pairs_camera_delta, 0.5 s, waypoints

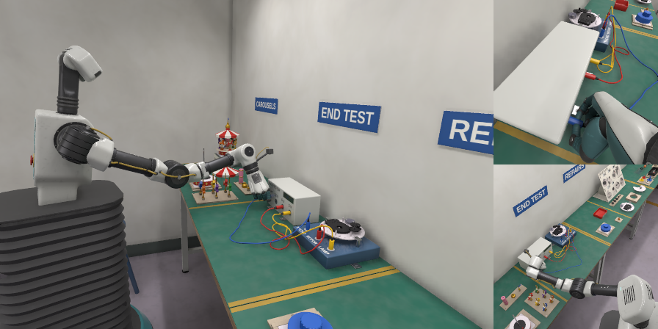R 87 149 1254, 25 74 62, 29 56 -78, 0, tips 16 37 105, 18 59 108, 7 45 63, -11 43 56, -22 42 51. Base. Camera 1281, 3 -97 -25

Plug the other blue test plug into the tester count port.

position x=+0 y=-1 z=-1 rotation rx=+0.0 ry=+0.0 rz=-0.1 grip=+7 thumb thumb_x=+0 thumb_y=-7 thumb_z=+0 index index_x=-1 index_y=+6 index_z=+0 middle middle_x=+0 middle_y=+0 middle_z=+1 ring ring_x=+0 ring_y=+0 ring_z=+1 little little_x=+1 little_y=+0 little_z=+1 | base forward=+0 left=+0 turn_left=+0.0
